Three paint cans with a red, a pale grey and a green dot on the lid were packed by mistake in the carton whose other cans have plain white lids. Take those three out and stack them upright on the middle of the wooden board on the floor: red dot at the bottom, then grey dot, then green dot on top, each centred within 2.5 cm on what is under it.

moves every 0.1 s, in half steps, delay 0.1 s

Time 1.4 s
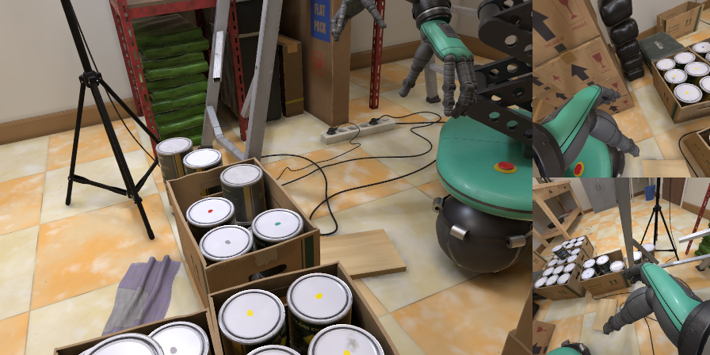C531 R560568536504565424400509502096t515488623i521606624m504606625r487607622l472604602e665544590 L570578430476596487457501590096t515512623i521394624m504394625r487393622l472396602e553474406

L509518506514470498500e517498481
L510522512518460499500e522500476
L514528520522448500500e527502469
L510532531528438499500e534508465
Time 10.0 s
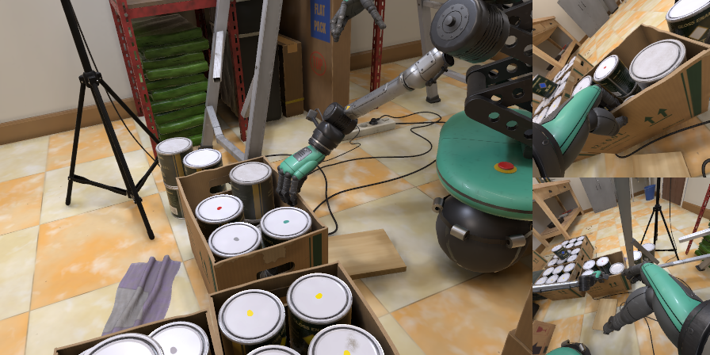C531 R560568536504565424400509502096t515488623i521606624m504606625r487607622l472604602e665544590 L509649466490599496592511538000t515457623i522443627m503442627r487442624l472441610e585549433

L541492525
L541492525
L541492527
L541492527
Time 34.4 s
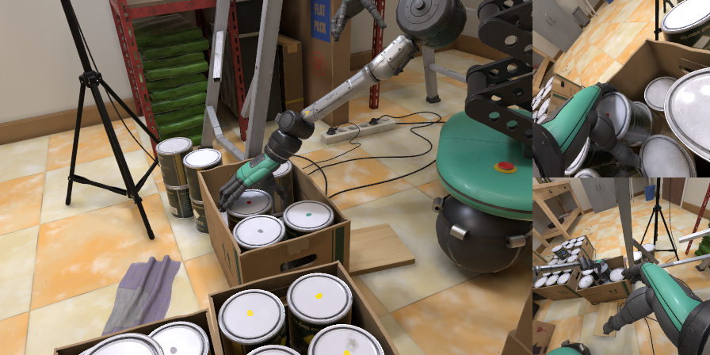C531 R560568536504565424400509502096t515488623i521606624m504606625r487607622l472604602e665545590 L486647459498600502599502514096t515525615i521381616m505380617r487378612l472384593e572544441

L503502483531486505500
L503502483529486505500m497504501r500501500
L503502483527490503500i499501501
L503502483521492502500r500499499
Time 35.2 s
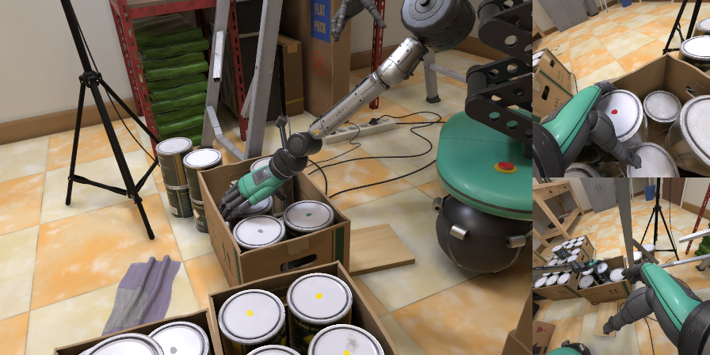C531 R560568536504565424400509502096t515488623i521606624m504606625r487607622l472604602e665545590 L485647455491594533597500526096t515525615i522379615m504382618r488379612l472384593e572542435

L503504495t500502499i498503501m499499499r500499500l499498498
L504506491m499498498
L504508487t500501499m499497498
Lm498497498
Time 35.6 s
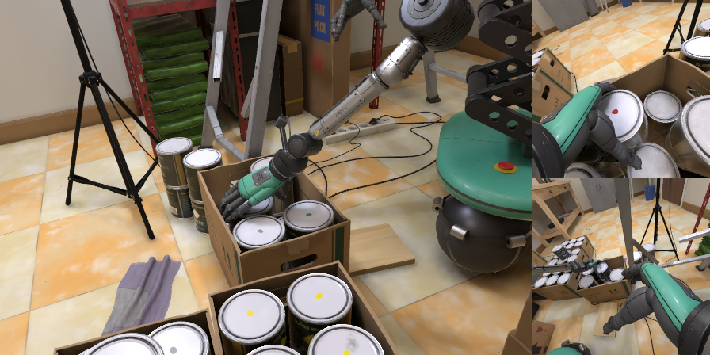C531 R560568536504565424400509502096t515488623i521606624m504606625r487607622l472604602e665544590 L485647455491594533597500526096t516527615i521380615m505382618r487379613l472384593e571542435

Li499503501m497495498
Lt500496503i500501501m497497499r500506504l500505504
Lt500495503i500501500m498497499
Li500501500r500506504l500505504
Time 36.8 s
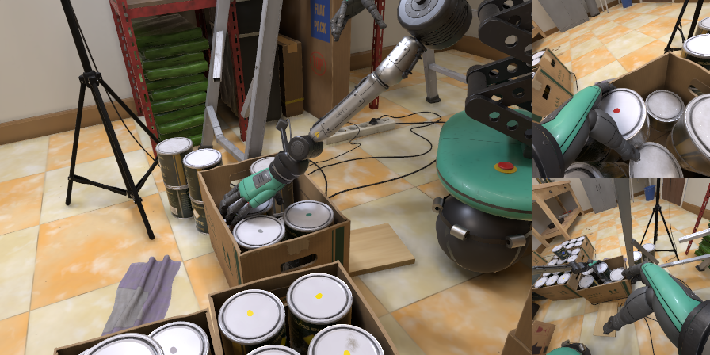C531 R560568536504565424400509502096t515488623i521606624m504606625r487607622l472604602e665545590 L485648454490594532597501526096t515518620i521378614m508383618r487387618l472396602e570542436

Lt500495502
Lt500495502
Lt500485504i499509505m497502501r500499499l500494496
L502500498502498498500t500468505i499517507m497506502r500500499
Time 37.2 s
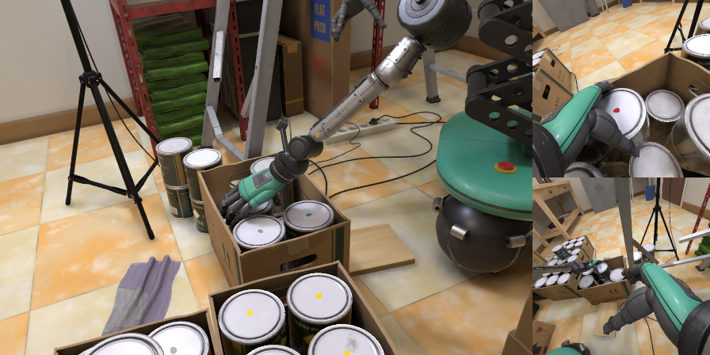C531 R560568536504565424400509502096t515488623i521606624m504606625r487607622l472604602e665545590 L485648454490594532597501526096t515513623i521377614m508383618r487386618l472394601e570542436

Lt501454502i499523508m497511502r500503501
Lm497512502r500505502
Lt500462501i499521507m498513502r500506502
Lm498514502r501505502
Lr501504501
hold
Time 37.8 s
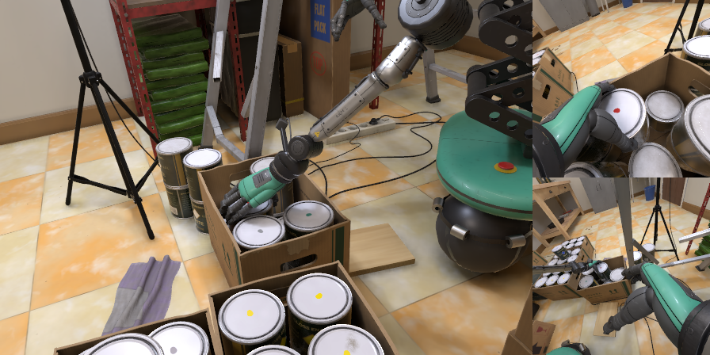C531 R560568536504565424400509502096t515488623i521606624m504606625r487607622l472604602e665545590 L485647454490594533597501526096t516503624i521382616m507384619r487388618l472389597e571542436

hold
hold
Lt499465501r501505502
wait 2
Li499519507m499513503r500503501
hold
L502498498
L504494497
L502488498
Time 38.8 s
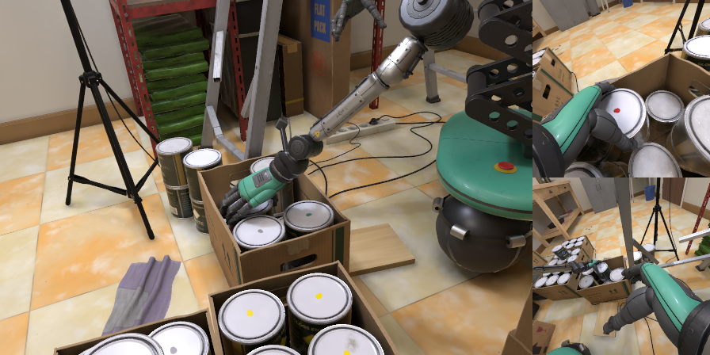C531 R560568536504565424400509502096t515488623i521606624m504606625r487607622l472604602e665545590 L485647454491594533596500526096t515502624i521382616m507384619r487387618l472389597e571542435

L501482496
L499476496
L497472496t498466501i499517506m500514502r501504501
L495470497
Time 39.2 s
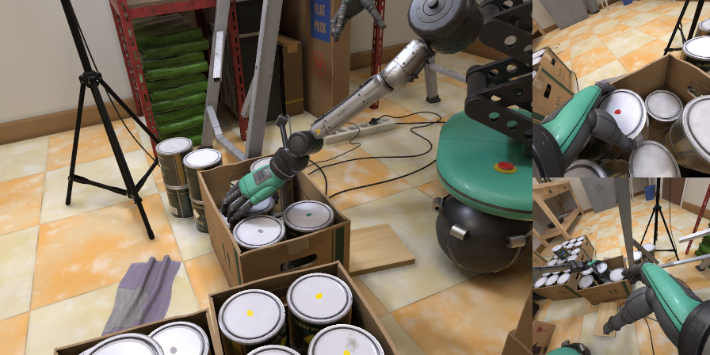C531 R560568536504565424400509502096t515488623i521606624m504606625r487607622l472604602e665545590 L486645454492594533596499526096t514502625i521384617m506384619r487388618l472389597e574542431

L495472497
L495472495
hold
Lt502465501i500516505r501504502
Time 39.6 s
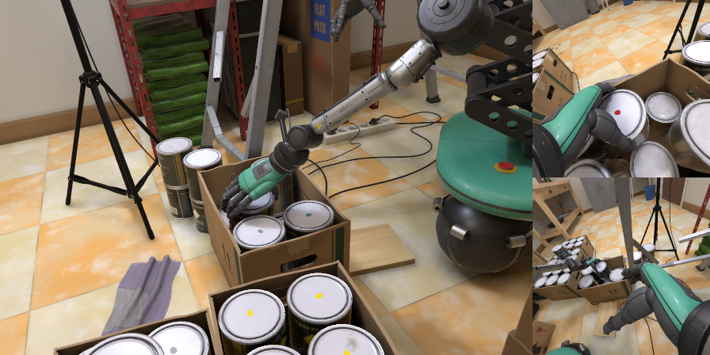C531 R560568536504565424400509502096t515488623i521606624m504606625r487607622l472604602e665545590 L486642454492594533596499527096t513503624i520384617m507384619r487389618l472389597e576542427

L498488498
hold
Lr500500499
L498482498
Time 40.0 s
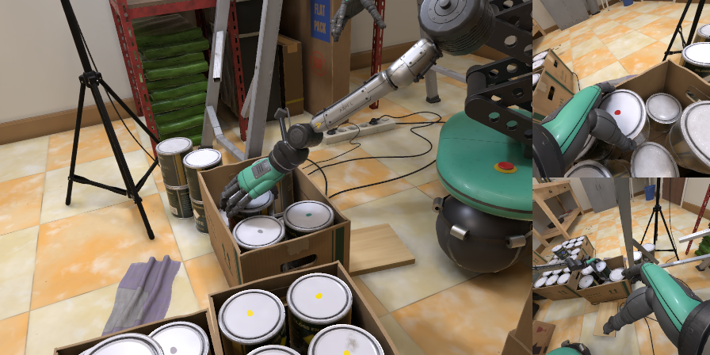C531 R560568536504565424400509502096t515488623i521606624m504606625r487607622l472604602e665545590 L486641453492594533596499527096t513503625i520384617m507384619r487388619l472389597e576542426

L500462500t502465501r500501500e507494470
L500436502t503465501r500506502e517488450
L503412504e523482437
L505400505e523474435
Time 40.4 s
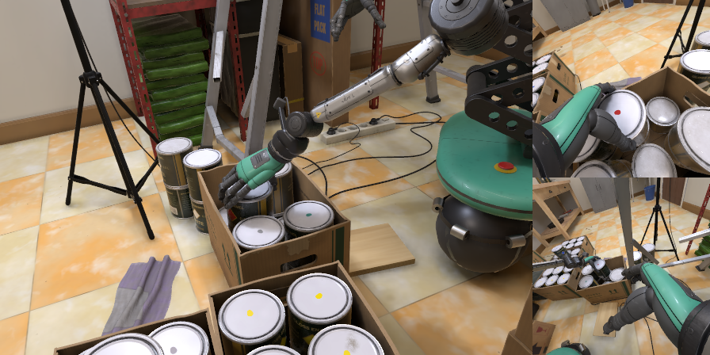C531 R560568536504565424400509502096t515488623i521606624m504606625r487607622l472604602e665544590 L486633454492594533596499527096t513503625i520384617m506384619r486388618l472389597e578541421

L505388505e517466436
L516386509500498502500e517464438
L537398514500494500500e528468442
R502498500 L563420521502492500500e540478452
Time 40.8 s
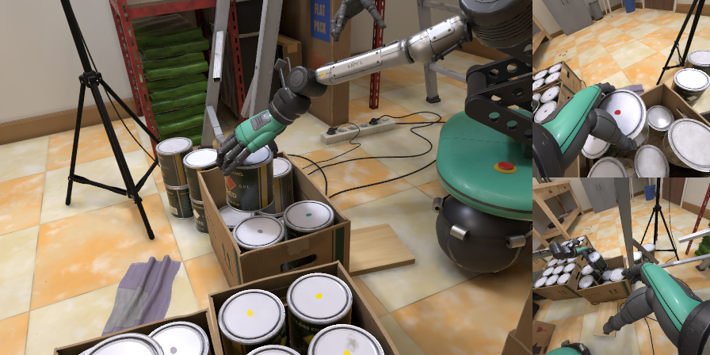C531 R560568536504565424400509502096t515488623i521606624m504606625r487607622l472604602e665544590 L488612455491594532596500528096t514503625i520384617m506384619r486389618l472389597e584534408

L584442526502492500500e552488462
L601464529500490500500i500515505m500514502e561496475
L605480528500490500500e566504484
L607490528502490502500e568508494
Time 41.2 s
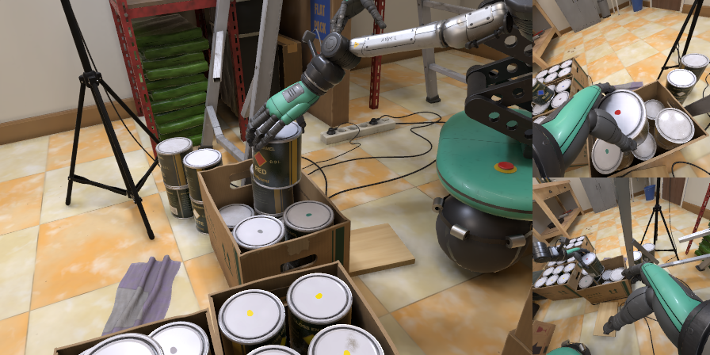C531 R560568536504565424400509502096t515488623i521606624m504606625r487607622l472604602e665545590 L506603460489594532593499536096t514503625i520384617m506384619r486389618l472389597e595532400

L607496528502490502500e571510499
L607498530500490500500e570508506
L607500530500490500500e571506510
L607504528500492500500e571504512
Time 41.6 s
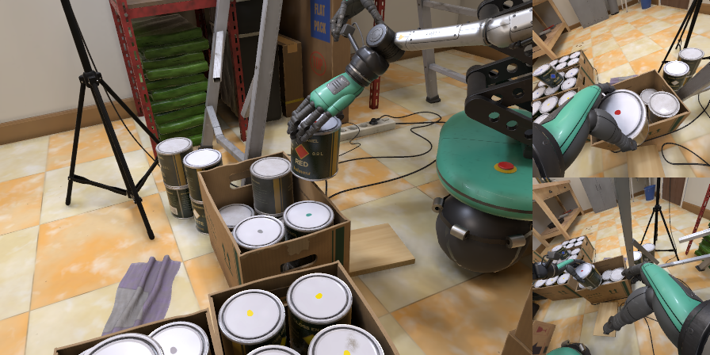C531 R560568536504565424400509502096t515488623i521606624m504606625r487607622l472604602e665545590 L528603466486594531590499543096t514503625i520384617m506384619r486389618l472389597e610533399

L604508526500494500500e572502514
L598522525500496500500e564502517
L585546521t502466501i500514505r501506502e553506523
L564570515e538512530
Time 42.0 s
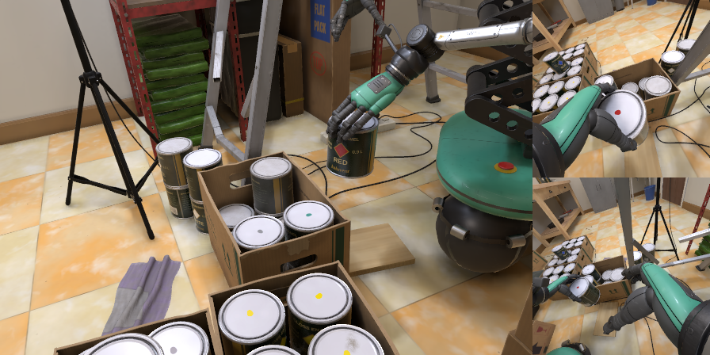C531 R560568536504565424400509502096t515488623i521606624m504606625r487607622l472604602e665545590 L549608471484594530588499547096t514503625i520384617m506384619r486389618l472389597e625534402

L542588509e521522537
L525596506e507530541
L515602503e498534545
L508600501i500513505r501504502e490534548
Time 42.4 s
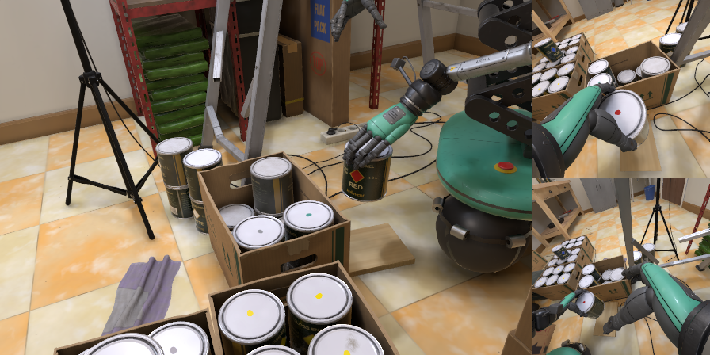C531 R560568536504565424400509502096t515488623i521606624m504606625r487607622l472604602e665545590 L557628473485594531589499547096t514503625i520384617m506385619r486389618l472389597e630539410

L504598499e483534554
L502598498e478536557
L500600498r501501500e471536562
L502594498e465536563
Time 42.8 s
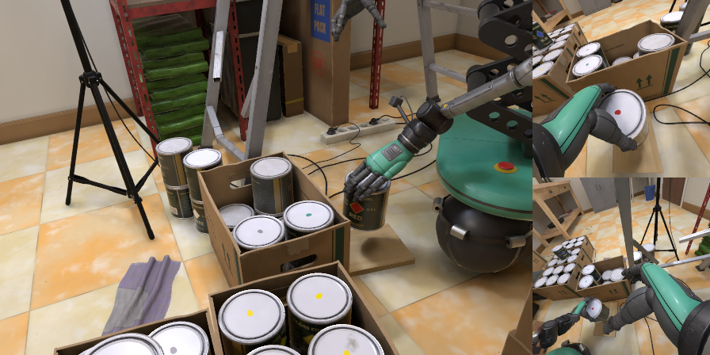C531 R560568536504565424400509502096t515488623i521606624m504606625r487607622l472604602e665544590 L558651474485594531589499546096t514502625i520383617m506384619r486389619l472389597e627546421

L500580498e460530562
L502562498t501466501m500515503r500505502e461524552
L502542500e466516539
L502526498e477510529
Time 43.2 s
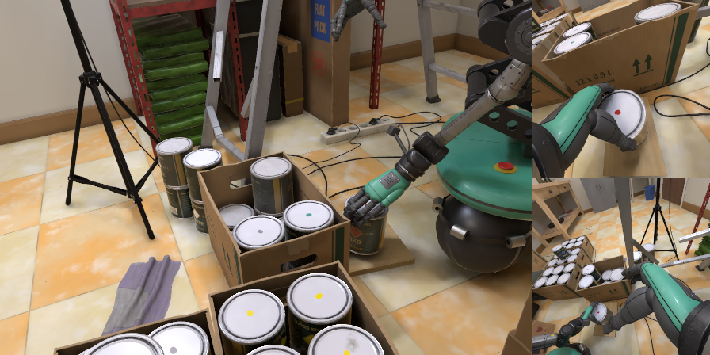C531 R560568536504565424400509502096t515488623i521606624m504606625r487607622l472604602e665544590 L558669473485594531589499546096t514502625i520383617m506384619r486388619l472389597e618553434

L500516498r501502501e483508521
L500508498e488506514
Le495504507
hold
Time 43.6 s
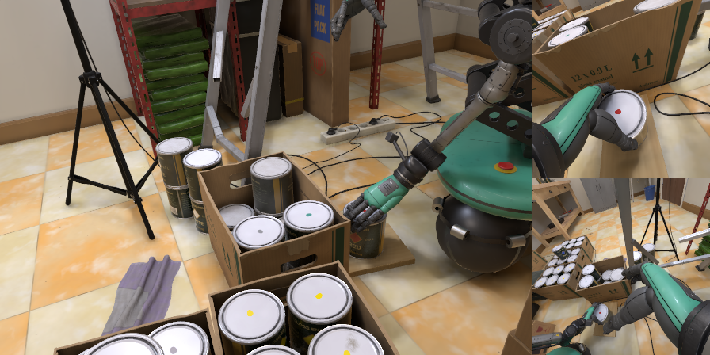C531 R560568536504565424400509502096t515488623i521606624m504606625r487607622l472604602e665544590 L558672474485594531589499546096t516502625i520383616m506384620r486388619l472389597e614554439

Lt498467500m501515502
hold
hold
L504500497t498484502i500507503m500508502r500501500
L502496498t500501500i499500500m499500500r499500500
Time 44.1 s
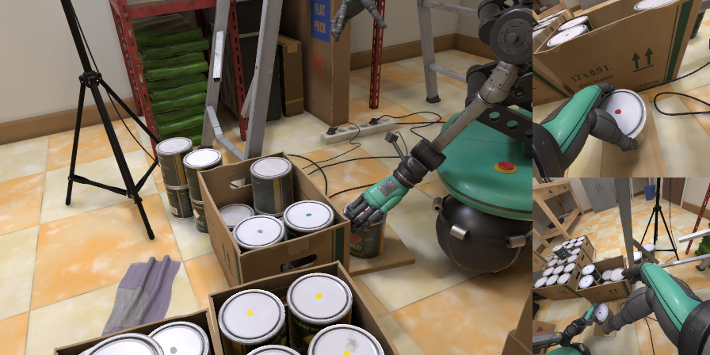C531 R560568536504565424400509502096t515488623i521606624m504606625r487607622l472604602e665544590 L558672474485594531589498546096t516502625i521383616m506384619r486388619l472389597e614554439

L499494496i500499499m500499499r500499499l500499499
Lt500501499i500499498m500498498r500498499l500498498
L499496496t500501499i500498498m500498498r500497498l500497498
Lt499502499i500497498m500497498r500496498l500496497
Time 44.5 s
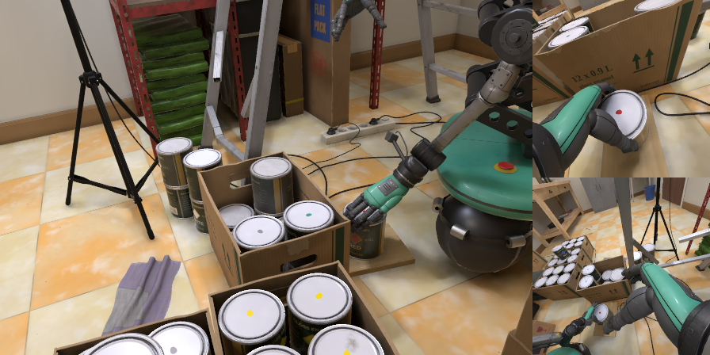C531 R560568536504565424400509502096t515488623i521606624m504606625r487607622l472604602e665544590 L557672473485594531589499546096t516505624i520381615m506382618r486387618l472389598e614554439

Lt501515493i500491494m499492494r501489492l500491492
Lt502523488i500493495m499494496r501489492l499490490
Lt499520490i501496497m499496497l499493493
Li501501501l499497497
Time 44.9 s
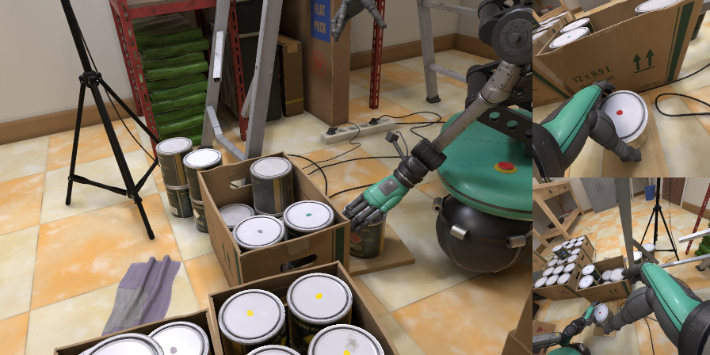C531 R560568536504565424400509502096t515488623i521606624m504606625r487607622l472604602e665544590 L557671473484594530589500546096t518523616i520373609m505375613r487375610l471379588e614554438

Lt499505497m499500500
Li500502502m499500500l500501501
L500496502t500502499
L500478502
L500454500
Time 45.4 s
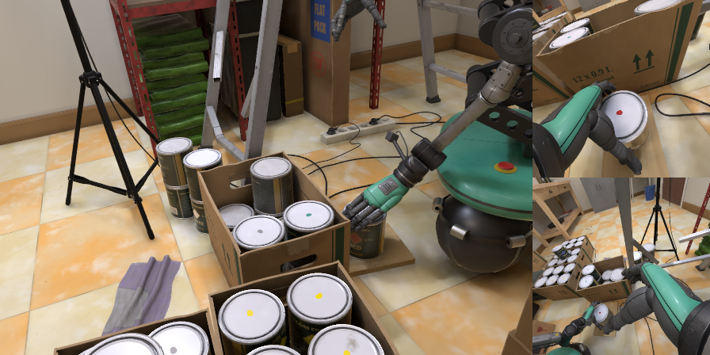C531 R560568536504565424400509502096t515488623i521606624m504606625r487607622l472604602e665544590 L557671473484594530589500546096t515531612i521375611m504375613r487374609l470379588e614554438

L500426498
L500406498
L500394498e546468431
L500390500e534464431
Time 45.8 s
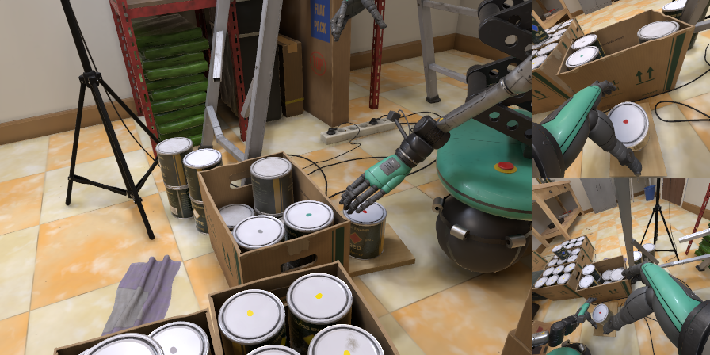C531 R560568536504565424400509502096t515488623i521606624m504606625r487607622l472604602e665544590 L557654473485594530589499547096t515531611i521375612m504375613r487374609l470379588e624549428

L496388499e523462435
L489392494498504500500t500498502i500502502m500502502r501503502l501501501e507462438
L466412480493514497500t500495503i500503502m500502501l501502502
L441436466489524494500t500498501m500502501l500501501
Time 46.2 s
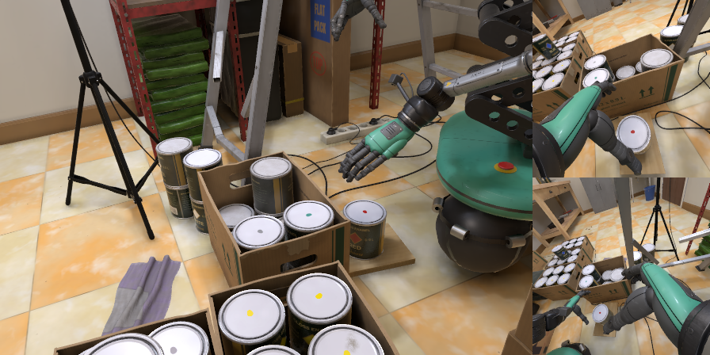C531 R560568536504565424400509502096t515488623i521606624m504606625r487607622l472604602e665544590 L556632472486594529590500545096t515530612i521376613m504376614r487375610l471379589e630542414

L432462459485530495500t500496502i500503502m500502501r500502502l501502502
L436480461483534495500t500488506i500507504m500504502r500503503l501503503
L441490464481534495500t500498501i500502502m500503503
L441494464479534496500t500498501i500502501m500501501r500504502l500503503
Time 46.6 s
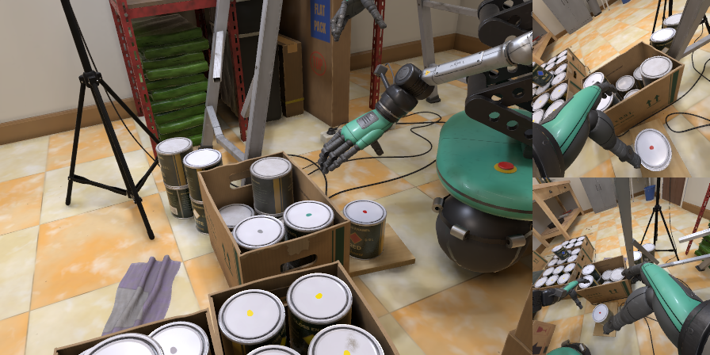C531 R560568536504565424400509502096t515488623i521606624m504606625r487607622l472604602e665544590 L542625463495598520597500523096t515522617i521382616m504379615r488378613l472382592e616536402

L443498464479534498500t500488505i500507503m500504502l500502502
L443496466482534499500t500501500i500502502m500503503r500503502l500502502e429468480
L445498465482532499500t500501500i500499499m500500501e434470485
L443498464480532502500t501492502i500504502m500504501l500501501e441472490
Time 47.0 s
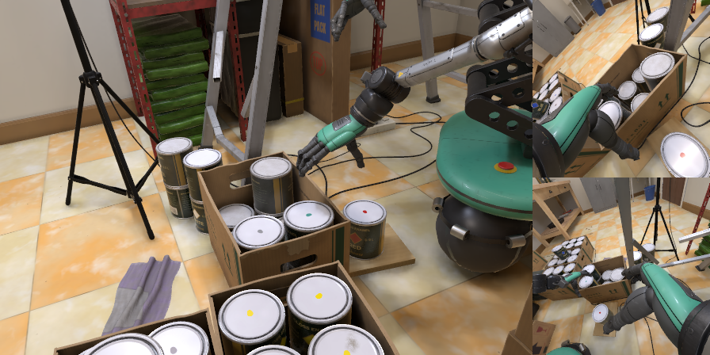C531 R560568536504565424400509502096t515488623i521606624m504606625r487607622l472604602e665544590 L531625455500600506600500499096t515518619i521385618m504382618r488382615l472385594e601530397

L443498464480532504500t500502499i500499499m500501500
L443498466482534503500t500494502i500504502m500504501
L445498465483534505500t500508497i500497499m500499500
L442498462481532507500i500498500m500499500
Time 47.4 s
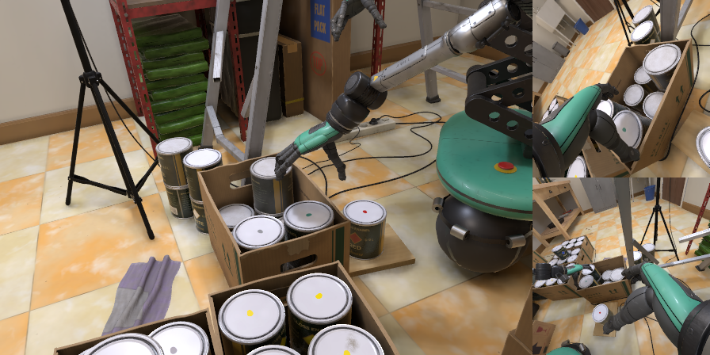C531 R560568536504565424400509502096t515488623i521606624m504606625r487607622l472604602e665544590 L518625447498600493597500474096t515516620i521387619m504385619r488383616l472386595e590524395

L433500455483530507500m500498500
L422502449487526506500
L417508444491516504500
L424520449496508501500
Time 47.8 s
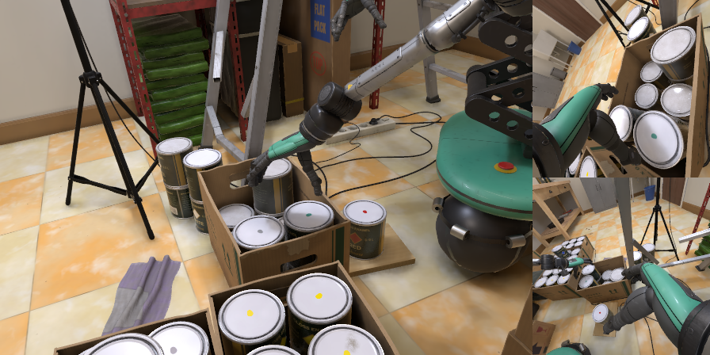C531 R560568536504565424400509502096t515488623i521606624m504606625r487607622l472604602e665544590 L503625437491598483589500455096t515522617i521384618m504383619r488383616l472386595e581521397

L445530463
L468536479500500502500
L488526492
hold
